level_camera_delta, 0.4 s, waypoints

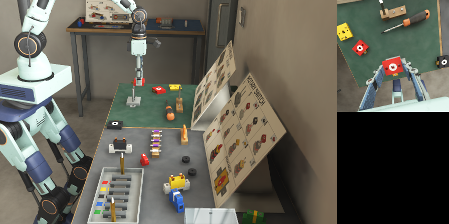R -117 562 1448, -1 100 0, 1 0 -100, 57. Base. Camera 681, 1 45 89, 100 -2 0

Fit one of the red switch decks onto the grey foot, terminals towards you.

R478511499500501500491
